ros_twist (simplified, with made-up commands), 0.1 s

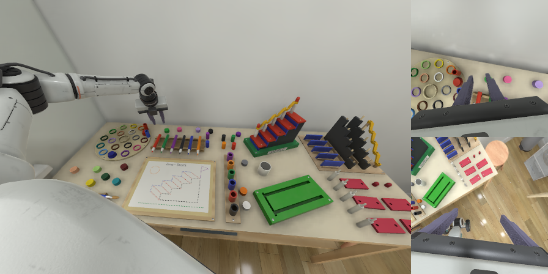R 328 -419 1107, 17 -4 -98, -26 -97 0, 128. L 549 549 832, 29 27 -92, 69 -72 0, 37. Base. Head 29 43. Camera 143 40 1276, 64 35 -68, 48 -88 0

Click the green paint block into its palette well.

right_twist: {linear: {x: 0.000, y: 0.000, z: 0.000}, angular: {x: 0.00, y: 0.00, z: 0.00}}
right_gripper: {position: 0.128}
left_twist: {linear: {x: 0.053, y: -0.059, z: -0.016}, angular: {x: 0.02, y: -0.05, z: -0.15}}
left_gripper: {position: 0.037}
cmd_vel: {linear: {x: 0.000, y: 0.000}, angular: {z: 0.00}}
head: {pan: 0.00, tilt: 0.00}
